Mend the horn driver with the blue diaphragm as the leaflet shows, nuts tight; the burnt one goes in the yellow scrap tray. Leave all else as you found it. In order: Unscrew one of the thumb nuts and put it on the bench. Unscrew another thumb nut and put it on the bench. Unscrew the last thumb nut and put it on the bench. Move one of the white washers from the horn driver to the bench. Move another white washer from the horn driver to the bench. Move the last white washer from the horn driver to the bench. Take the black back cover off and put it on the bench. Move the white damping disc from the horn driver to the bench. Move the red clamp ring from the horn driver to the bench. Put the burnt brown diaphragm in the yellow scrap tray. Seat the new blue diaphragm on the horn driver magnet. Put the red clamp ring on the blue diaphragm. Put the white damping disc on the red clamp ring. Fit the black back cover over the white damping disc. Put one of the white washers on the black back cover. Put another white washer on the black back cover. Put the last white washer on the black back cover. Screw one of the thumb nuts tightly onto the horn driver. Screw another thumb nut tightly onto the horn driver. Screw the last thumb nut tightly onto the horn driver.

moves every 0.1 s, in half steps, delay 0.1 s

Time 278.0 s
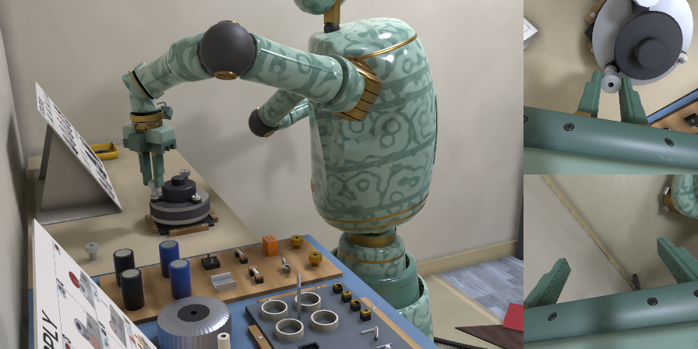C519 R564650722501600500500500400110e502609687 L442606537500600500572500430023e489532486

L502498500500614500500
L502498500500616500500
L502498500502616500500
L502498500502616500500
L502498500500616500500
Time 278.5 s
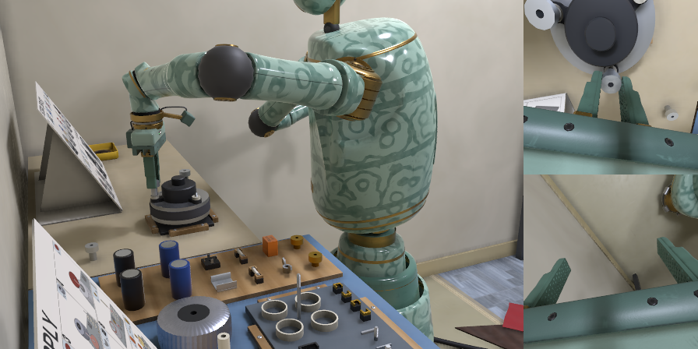C519 R564650722501600500500500400110e502609687 L442606537499600500475499403023e488541483

L502498500500616500500
L502498500500614498500
L502498500500614498500
L502498500500616500500e500522496
L502498500500616500500
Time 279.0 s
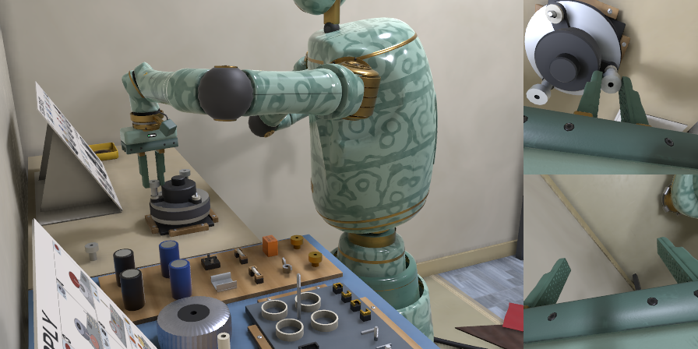C519 R564650722501600500500500400110e502609687 L442606537499600499403499474023e488548482

L502498500500614500500
L502498500500616498500
L502498500500616498500
L502498500500616500500
L502498500500616500500
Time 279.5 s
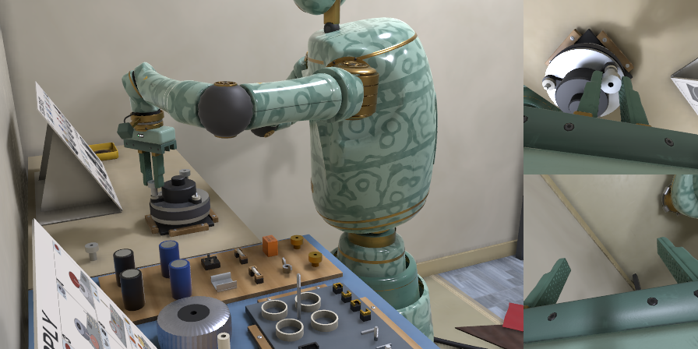C519 R564650722501600500500500400110e502609687 L442606537499600499430500572023e487555481

L502498500500614498500
L502498500500616498500
L502498500500616500500
L502498500500616500500
L502498500500616500500
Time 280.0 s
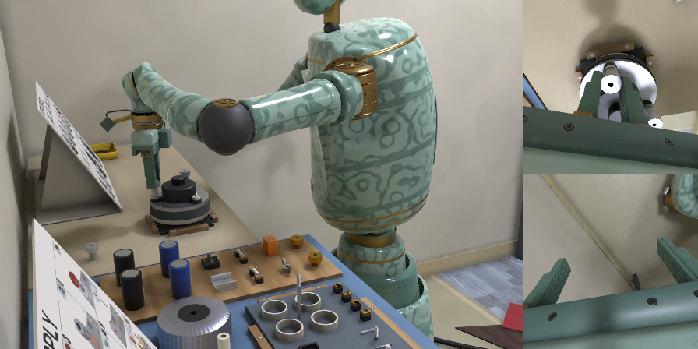C519 R564650722501600500500500400110e502609687 L442606537499600499528501596023e487563482

L502498500500614500500
L502498500500614500500
L502498500500590500500
L502498500500546500500
hold
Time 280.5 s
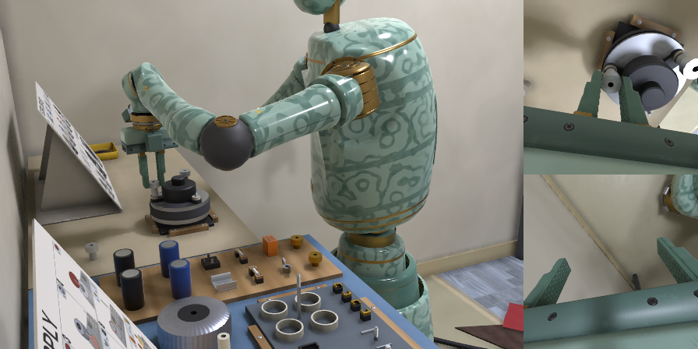C519 R564650722501600500500500400110e502609687 L442606537499600499593501536023e487569484

hold
L502498500500500500510
hold
hold
hold
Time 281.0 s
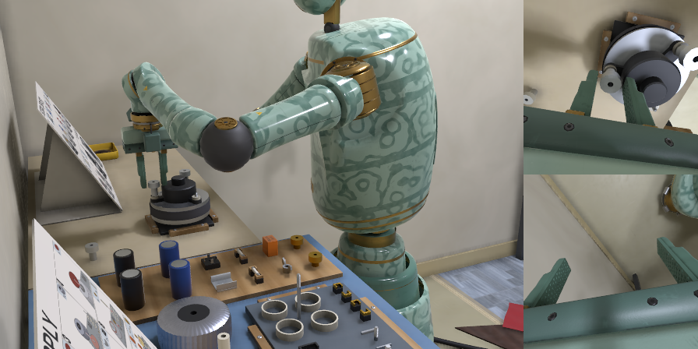C519 R564650722501600500500500400110e502609687 L442606537499600499594501533033e487569484

L500498500500492498500
L500498500500452500500
L502500500500408500500
L502500500500386500500
L500498500500384500500
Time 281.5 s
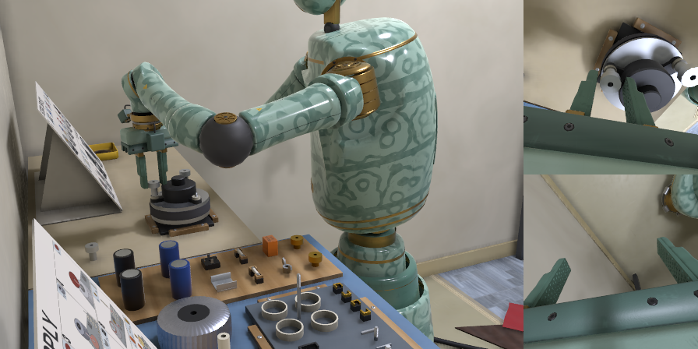C519 R564650722501600500500500400110e502609687 L442606537500600499571501571033e487564483

L500498500500384500500
L502498500500382500500
L502498500500382500500
L500498500500384502500
L500500500500384500500
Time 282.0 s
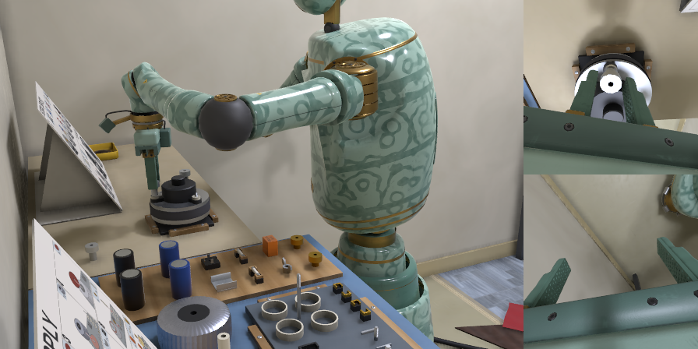C519 R564650722501600500500500400110e502609687 L442606537500600500472500596033e487556481

L502500498500384500500
L500498498500382500500
L500498500498384500500
L500498502500384500500
L502498500500382500500
